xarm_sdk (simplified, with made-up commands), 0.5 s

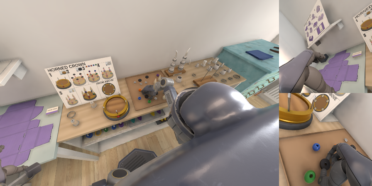R 420 -365 7, -3 11 -99, 96 28 0, 16, tips 18 25 107, 17 67 108, 6 44 64, -9 41 57, -21 41 52. L 400 329 202, 54 17 -83, -79 -24 -56, 96, tips 15 12 123, 21 -106 124, 4 -106 125, -13 -107 122, -28 -104 102. Base. Head -37 52. Camera 93 -46 634, 50 -37 -78, -60 -80 0
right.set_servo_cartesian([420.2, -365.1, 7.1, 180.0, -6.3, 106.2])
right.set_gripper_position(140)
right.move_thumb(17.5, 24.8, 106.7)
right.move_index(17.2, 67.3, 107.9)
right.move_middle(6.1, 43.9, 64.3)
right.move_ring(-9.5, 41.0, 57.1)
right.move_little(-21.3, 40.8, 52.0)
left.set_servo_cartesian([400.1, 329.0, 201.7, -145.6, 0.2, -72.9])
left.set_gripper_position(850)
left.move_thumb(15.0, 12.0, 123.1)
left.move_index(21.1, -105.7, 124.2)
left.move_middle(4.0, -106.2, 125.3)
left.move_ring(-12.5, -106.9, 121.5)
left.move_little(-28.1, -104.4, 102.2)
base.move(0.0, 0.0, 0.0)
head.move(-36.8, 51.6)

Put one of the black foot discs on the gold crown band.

right.set_servo_cartesian([418.4, -338.8, 89.1, 179.9, -6.2, 107.4])
right.set_gripper_position(8)
right.move_thumb(16.5, 29.8, 104.7)
right.move_index(18.2, 60.4, 105.4)
right.move_middle(6.1, 44.8, 63.1)
right.move_ring(-10.1, 43.6, 55.4)
right.move_little(-21.4, 41.9, 50.9)
left.set_servo_cartesian([400.0, 329.0, 201.9, -145.6, 0.2, -72.9])
base.move(-0.3, -0.1, 0.0)
